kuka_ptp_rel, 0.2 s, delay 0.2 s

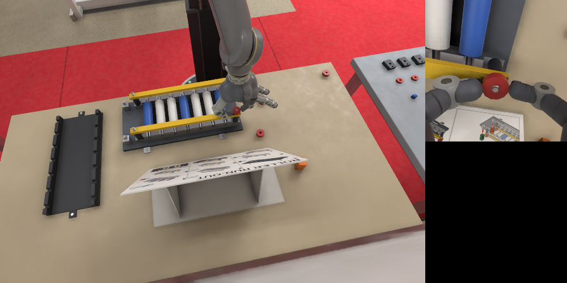R joints 20 43 27 111 -41 39 -87, 565 27 941, -1 3 -100, -23 97 3, 27, tips 0 -27 158, 30 124 158, 0 24 160, -30 124 157. Torso joints 881. Base. Camera 988 -84 1594, -44 2 -90, 11 99 -3

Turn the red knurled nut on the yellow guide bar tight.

PTP_REL {A1 -3.33, A2 -1.20, A3 -4.10, A4 0.45, A5 5.07, A6 -2.15, A7 15.97}
GRIP(6.7)
SET_thumb({thumb_x 0.0, thumb_y 6.6, thumb_z -4.2})
SET_index({index_x 0.0, index_y -7.3, index_z 5.7})
SET_middle({middle_x 0.0, middle_y -9.6, middle_z -5.8})
SET_ring({ring_x 0.0, ring_y -4.8, ring_z 3.6})
